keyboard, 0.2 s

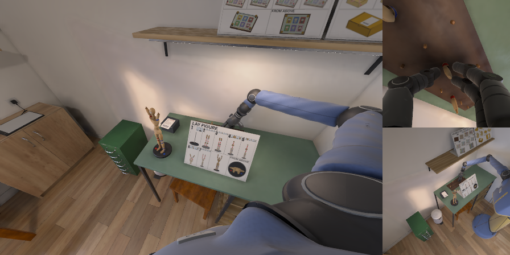R 272 742 734, -33 94 10, -83 -23 -51, 22, tips 0 -23 176, 15 22 178, -15 21 178. Base. Head -22 44. Camera 780, 0 69 72, 100 0 0

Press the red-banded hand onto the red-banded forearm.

> f1 x9 thumb 0 5 0 index 0 -5 1 middle 0 -4 0
